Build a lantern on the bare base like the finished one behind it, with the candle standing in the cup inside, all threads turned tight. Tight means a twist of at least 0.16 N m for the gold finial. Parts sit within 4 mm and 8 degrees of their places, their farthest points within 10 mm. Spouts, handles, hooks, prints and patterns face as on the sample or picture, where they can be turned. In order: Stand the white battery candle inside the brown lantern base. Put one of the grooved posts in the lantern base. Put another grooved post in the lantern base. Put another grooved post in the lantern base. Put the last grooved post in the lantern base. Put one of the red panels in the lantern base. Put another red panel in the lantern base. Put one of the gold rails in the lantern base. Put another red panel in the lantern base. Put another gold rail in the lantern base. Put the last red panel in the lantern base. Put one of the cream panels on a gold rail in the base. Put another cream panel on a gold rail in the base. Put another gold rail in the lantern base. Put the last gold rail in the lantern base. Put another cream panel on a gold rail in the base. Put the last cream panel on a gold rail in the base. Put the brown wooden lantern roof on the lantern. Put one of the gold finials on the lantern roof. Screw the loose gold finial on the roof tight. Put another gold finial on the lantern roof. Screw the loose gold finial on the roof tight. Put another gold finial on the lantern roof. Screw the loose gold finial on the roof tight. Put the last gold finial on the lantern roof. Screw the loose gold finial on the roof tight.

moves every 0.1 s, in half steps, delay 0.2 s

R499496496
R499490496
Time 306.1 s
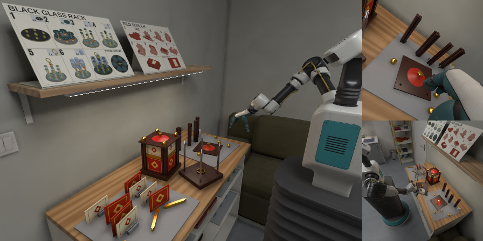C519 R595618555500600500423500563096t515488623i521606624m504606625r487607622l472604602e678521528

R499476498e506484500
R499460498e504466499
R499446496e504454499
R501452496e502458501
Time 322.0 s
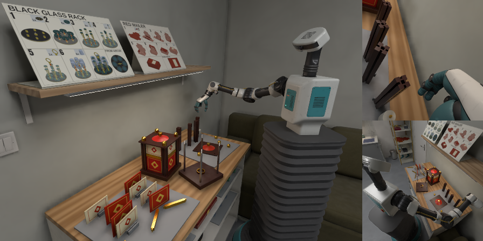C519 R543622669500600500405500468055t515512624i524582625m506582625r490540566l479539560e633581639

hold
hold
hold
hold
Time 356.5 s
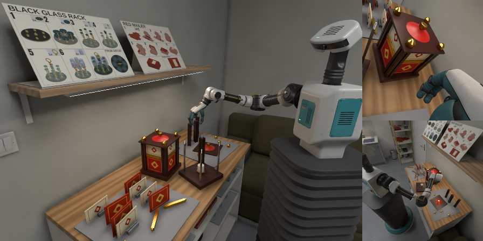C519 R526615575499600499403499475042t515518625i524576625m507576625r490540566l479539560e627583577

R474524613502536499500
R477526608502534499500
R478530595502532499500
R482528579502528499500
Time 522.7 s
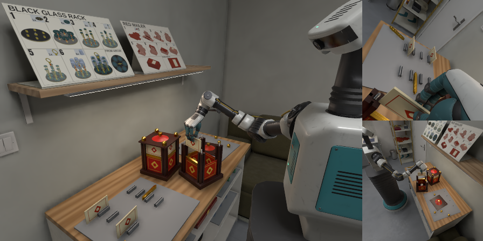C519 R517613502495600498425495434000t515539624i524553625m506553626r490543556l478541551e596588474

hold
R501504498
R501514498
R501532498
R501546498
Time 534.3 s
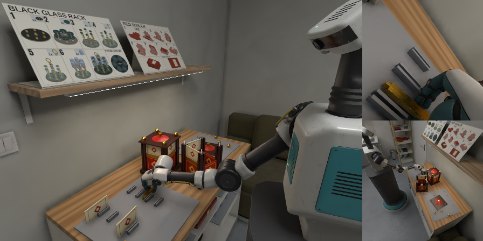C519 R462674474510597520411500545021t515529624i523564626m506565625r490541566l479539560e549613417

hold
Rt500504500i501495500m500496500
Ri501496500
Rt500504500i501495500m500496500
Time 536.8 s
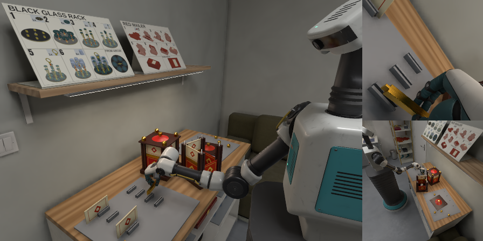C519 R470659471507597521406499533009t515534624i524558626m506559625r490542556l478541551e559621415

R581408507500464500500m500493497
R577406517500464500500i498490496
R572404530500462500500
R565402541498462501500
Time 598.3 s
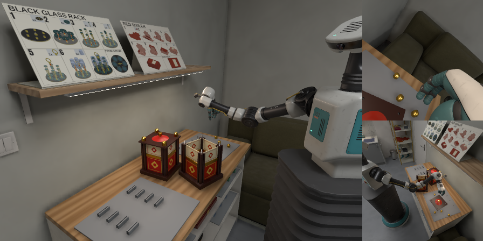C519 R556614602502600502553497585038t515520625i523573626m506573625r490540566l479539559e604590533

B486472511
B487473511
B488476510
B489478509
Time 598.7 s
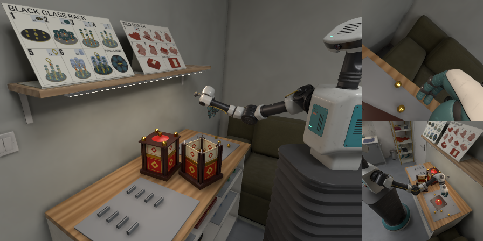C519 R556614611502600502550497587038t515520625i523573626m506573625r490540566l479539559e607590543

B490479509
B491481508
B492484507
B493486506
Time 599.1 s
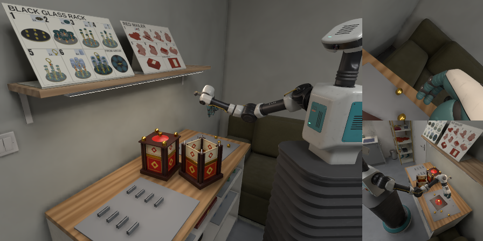C519 R556614618502600502547497588038t515520625i523573626m506573625r490540566l479539559e608590551

B494488505
B496490504
B497493503
B498495502
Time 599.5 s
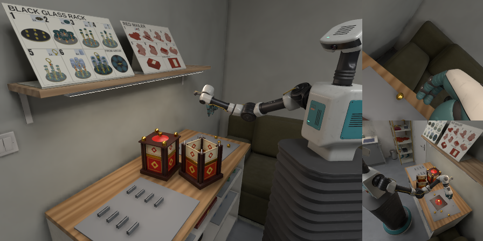C519 R556614622502600502546497589038t515520625i523573626m506573625r490540566l479539559e609590556

hold
hold
hold
R502498491
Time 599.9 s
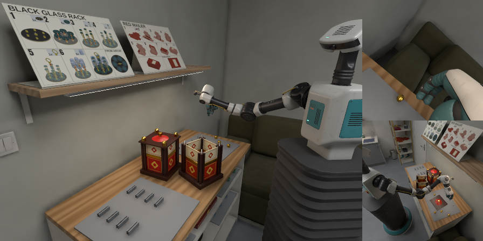C519 R556614623502600502545497589038t515520625i523573626m506573625r490540566l479539559e609590557

R502504485
R502524475
R499546465498498501500
R496570455498496501500
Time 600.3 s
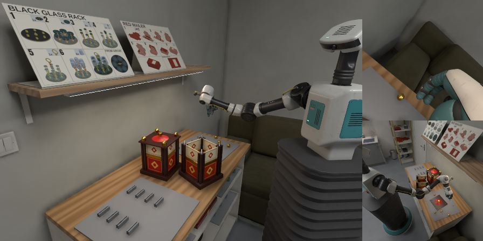C519 R555616620502600502545497589038t515520625i523573626m506573625r490540566l479539559e610592557

R497584451499496502500
R497594449
R497592451499498502500
R497594451498496501500
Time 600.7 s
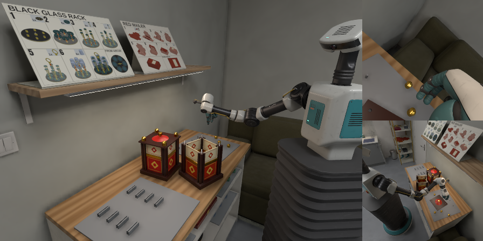C519 R554632611501600502544498590038t515520625i523573626m506573625r490540566l479539559e615601553

R498592455498496501500
R498584461
R498570469499498502500
R499548482501498502500
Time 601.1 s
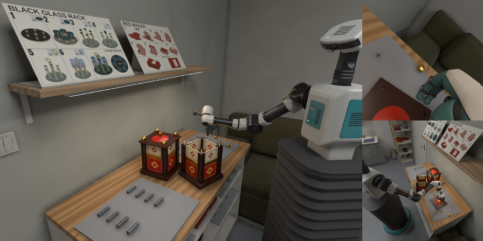C519 R553651603501600500542500591038t515520625i523573626m506573625r490540566l479539559e617609546

R501530489
hold
R501500498
hold
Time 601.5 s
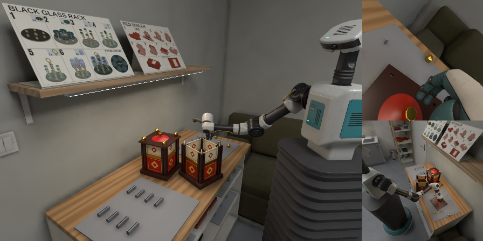C519 R553659600500600500541500591038t515520625i523573626m506573625r490540566l479539559e617611543

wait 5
R502502499t501505499i500498499m500498499
R502510501t501516497i500493499m500493498r500500499l500501499
R502524499498500501500t500505500i500498500m500499500r500500501l500501500
R502532499t501513497i499493499m500494499r500500499l500501499
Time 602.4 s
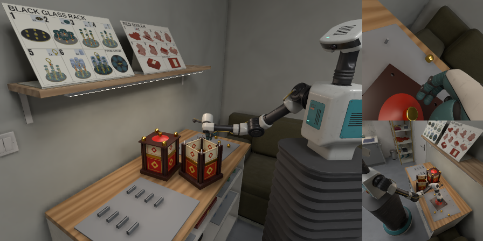C519 R553660601500600500541500591030t515526624i523571625m506571624r490540566l479539559e616611542

R501528498t500495501i500499500m500499501r500500501l500500501
R501518498t500504499i500497500m500497500r500500499l501500500
R503512497t501509498i500495499m500496499r500500497l501500498
R504506499t501510498i500496499m500496499
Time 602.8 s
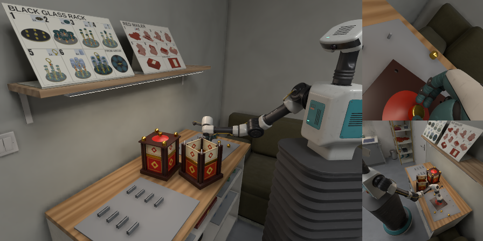C519 R553666601500600499541501591023t515529623i523567625m506567625r490540566l479539559e615612541

R502500499t501510498i500495499m500496499r500500497l500500498
R504502499t501512497m500496499r500501498l500500498
Rt501513497i499494499m500495499r500501498l500501498
R504502499t501515495i499493498m500494498
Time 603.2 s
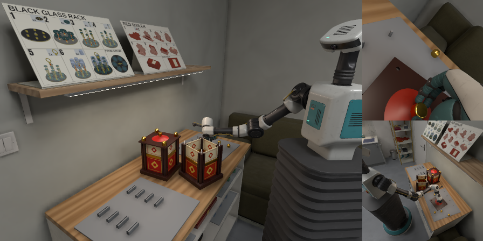C519 R553667601500600499541501591018t515532623i524565625m506565624r490541562l479540556e615612541

Rt501516495m500493498r500501498
Rt502517495i499492498l500500499
Rt502518494m500492498
Rt502519493i499491497m500492497
Rt502521493r499500499l500500499
hold
Rt502523492i498490498m500491497r500501498
Rt502524491i498490497m500490496l500501499
hold
Rt503526490i498488496m499489496r500500499l500501499
hold
Rt503525490i498489496r499501499l500500499
Rt502524491i498490497m500490496
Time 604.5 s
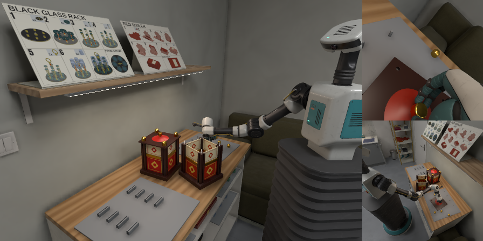C519 R552667601500600500541501591017t516532624i523564625m506564624r490543557l478542552e615612541

R504494499t502523491m500491496
R504484499r500500499
R503462497500498500500
R497440490500494500500t502522492
R487426468502486499500
R480422447502478499500
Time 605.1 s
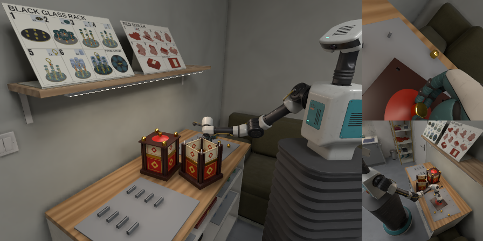C519 R553663601500600499540501592017t515533623i523564625m506565624r490543556l478542551e617612542

R471428431500474500500t502521493m500491497
R468438426500474500500t502520493
R469456430500478500500i499490497
R473470439500482500500t502519493
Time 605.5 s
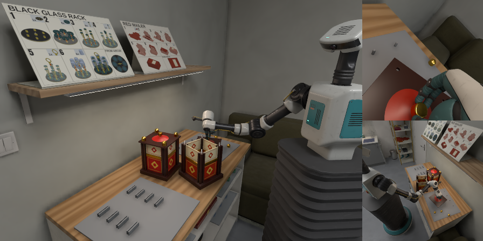C519 R548649590500600500526500596017t515533624i523564625m506565625r490543556l478542551e618614540

R483490459498488501500
R491502475500492500500t502518494i499491497m500491497
hold
R503500495
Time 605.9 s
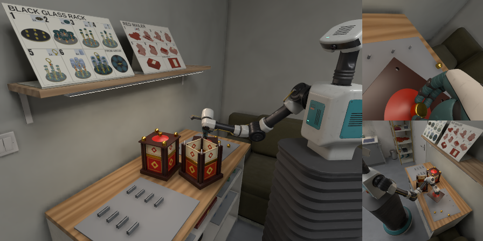C519 R543645580500600500515500599017t515533624i524564625m506566625r490543556l478542551e616616535

Rt502517494m500492497
hold
hold
B496499500
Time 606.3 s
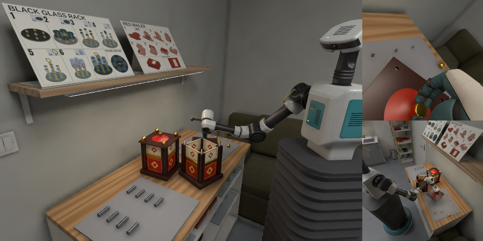C519 R543646580500600500514500599017t515533624i524564625m506566625r490543556l478542551e616616534

B484499500
B468498501
B455497501
B450496501
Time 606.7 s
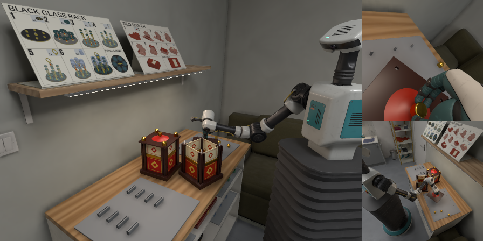C519 R547647580501600500514500599017t516533624i524564625m506566625r490543556l478542551e623616536

B452496500
B463497500
B478498500
R484502494499500498500
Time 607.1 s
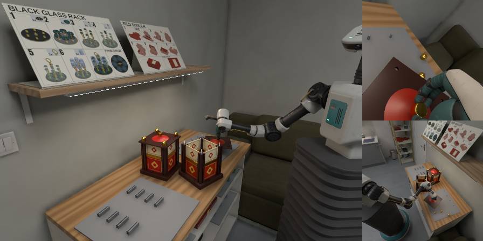C519 R571645583499600500514500599017t516533624i524564625m506566625r490543556l478542551e642616538

hold
Rt503518493i498491497m500491496
hold
hold
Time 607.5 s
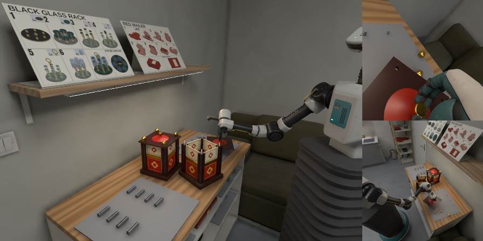C519 R569647583501600500514500599017t516533624i524565625m506566625r490543556l478542551e643616538

Rt502520493i498489497
Rt502522492m499490496
Ri498488496
hold
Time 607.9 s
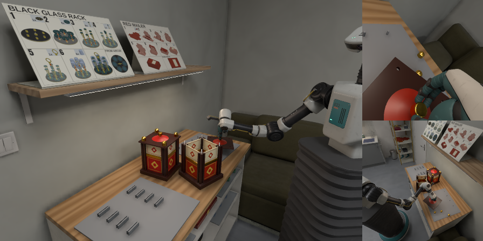C519 R571646584500600500514500599017t517533623i524565625m506565625r490543556l478542551e644616539

Rt502521492
hold
R503490497500498500500t501520492i498489496
R503480497500494500500
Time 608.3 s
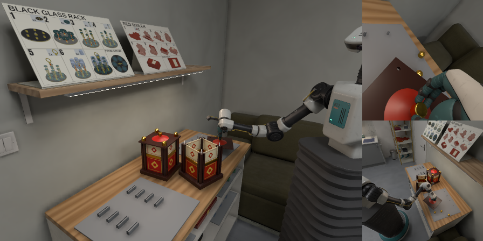C519 R570646583500600500514500599017t516533623i524565625m506565625r490543556l478542551e643616538

R501462496500486500500
R500440492500476500500
R495420483500468500500t502522492i499488497
R491410473500464500500
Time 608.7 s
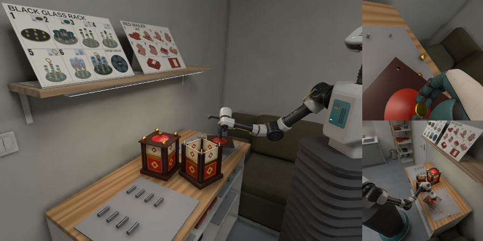C519 R570640583500600499505501600017t516533623i523565625m506565625r490543556l478542551e645615541

R483410461500460500500
R481414451501460502500
R476422442500460500500t502520492i498489496
R472428435500460500500t501519493m500491496
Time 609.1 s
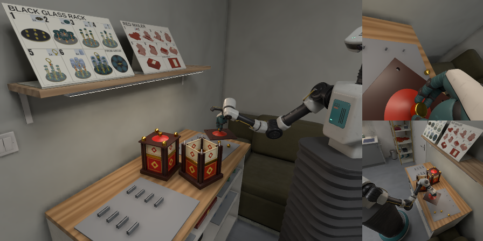C519 R567624576500600500479500598017t516533623i524565625m506565625r490543556l478542551e643613542

R470436427500458500500t501518494i498490497m500491497
R469446423500460500500
R466452420500462500500
R462456413500466500500
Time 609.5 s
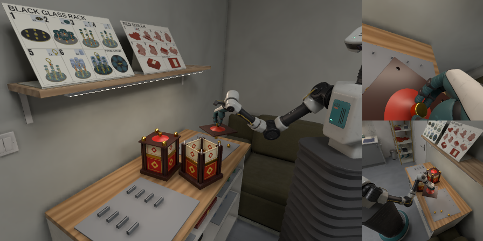C519 R561612563500600500453500588017t516533624i524565625m506565625r490543556l478542551e635613534

R460460405501472502500
R458466397t502517494i498491497m500492497
R455472394
R455478392i499491497
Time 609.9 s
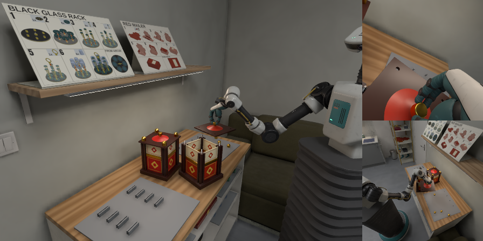C519 R552605545500600500437500578017t516533624i523565625m506565625r490543556l478542551e626611517

R458488397
R464496410t501518493i499490497m500491496
R471504431
R482508455
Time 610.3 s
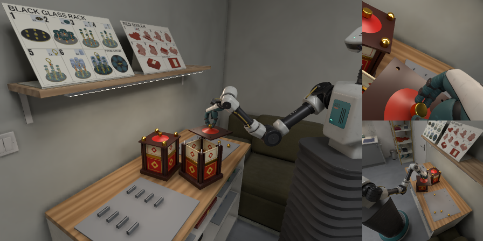C519 R543603525500600501437500578017t516533624i524565625m506565625r490543556l478542551e619605497

R493508475t502520493i498489497
Rt502521492m500490496
hold
hold
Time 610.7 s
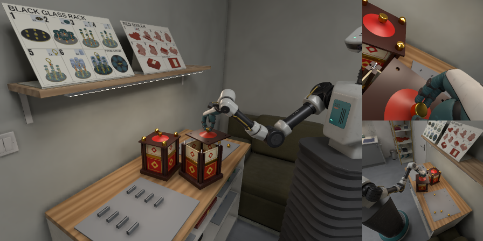C519 R540605519500600500437500578017t516533623i523565625m506565625r490543556l478542551e619604492

R501496498t502520492
hold
R494500491
R485502483
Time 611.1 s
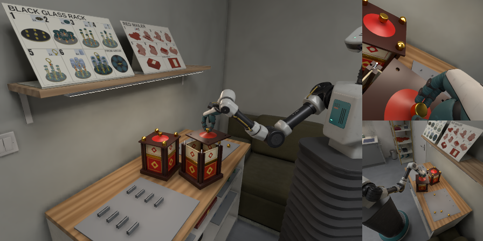C519 R540605519500600500437500578017t516533623i523565625m506565625r490543556l478542551e619604492

R474508472t501519493m500491496
R465512464501498502500
R468512465
R477508475503500503500
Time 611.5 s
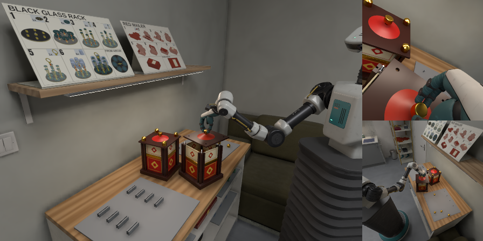C519 R535607515500600500437500578017t515533623i523565625m506566625r490543556l478542551e618602489

R488502487
R496498493501500502500
hold
hold
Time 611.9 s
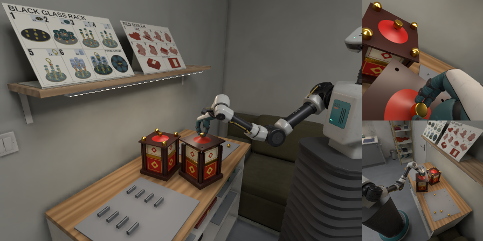C519 R531609512499600501437498578017t515533623i523565625m506566625r490543556l478542551e617601488

hold
R504496499500502500500
R504498499502504501500
R504500499502504501500
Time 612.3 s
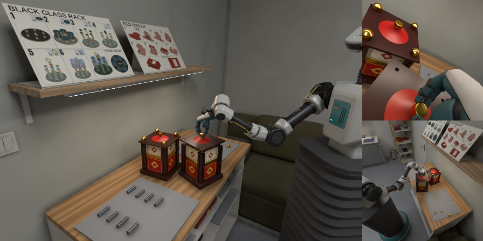C519 R531609511498600501437498578017t515533623i523565625m506566625r490543556l478542551e617600488

R503504497
R504506499
R504506499
hold
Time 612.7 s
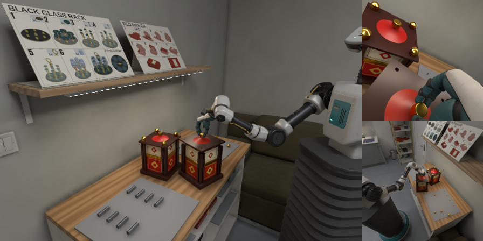C519 R531611512498600502439497579017t515533623i523565625m506566625r490543556l478542551e618601487

hold
R501496498
Rt503519493
hold
hold
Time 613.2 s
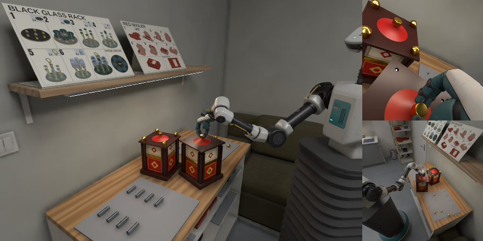C519 R531611512498600502439497579017t515533623i523565625m506566625r490543556l478542551e618602487

R503502497
R503510497
R504518499
R502516499
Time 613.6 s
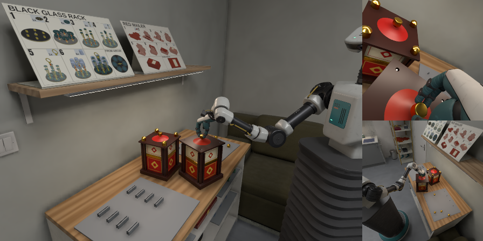C519 R531613512498600502439497579017t516533623i523565625m506565625r490543556l478542551e618602487

R502508499
hold
hold
Rt501510497i499495498m500495498
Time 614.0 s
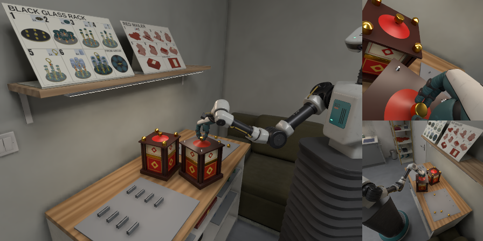C519 R531615512498600502439497579018t516532623i523565625m506566625r490543556l478542551e619603488

R501498498t500500501i500499500m500499500
R503496497t500498500i500502500m500502500
R503494497t500496500i500504500m500504500
R503484497t500493500i500506500m500507500r500499502l500500501
R504472501t499492500i500506500m500506500r500500504l500500503
R510460516500496500500i500503500m500502500r500499504l501499503
R519458538500490500500t500494500i500504500m500502500r500498506l501498505
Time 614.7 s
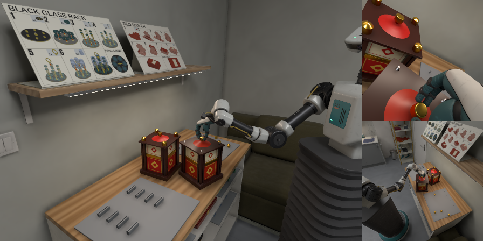C519 R531614512498600502439497579029t516526624i524570625m506571625r490542557l478542552e619602487

R529480569499484498500r500498505l501499503
R539508591499478498500i500502500r500500503l500500503
R544528604498476499500r500500502l500500502
R546534604498476501500r500500502
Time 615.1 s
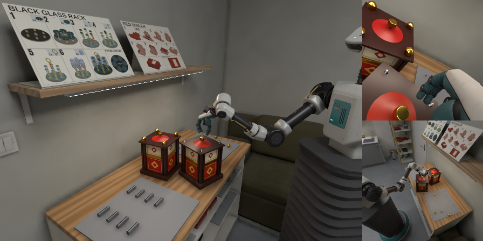C519 R535609521499600502433498574040t515520624i524575625m506574625r490541564l478540557e620606498

R546538602500476500500
R543542600500476500500l501500501
R543544598500476500500
R543544598499476498500
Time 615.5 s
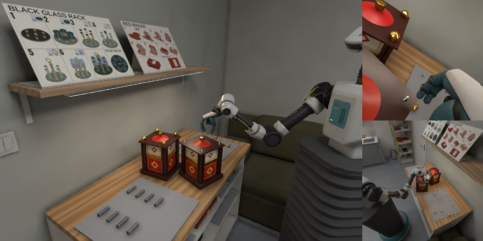C519 R544617542499600501421499562040t515519624i524575625m506574625r490541566l478540558e631614521

R543546598499476498500l500499501
R543546598500478500500
R542548596500478500500
R542548594498478501500
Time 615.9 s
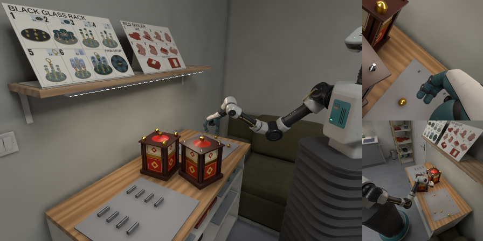C519 R552627562500600500412500548040t515519624i524575625m506574625r490541566l479539560e649613547

R540550597498482501500
R540552597500488500500
R540552597500494500500
R540554595
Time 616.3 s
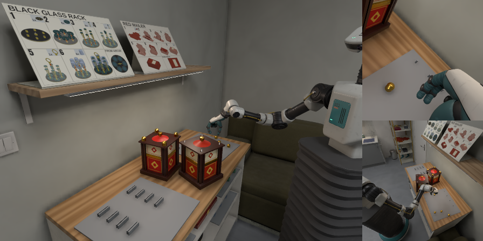C519 R561637582500600500406500535040t515519624i524575625m506574625r490541566l478539560e664602567

R540554595
R540556595
R540556595
R539558591
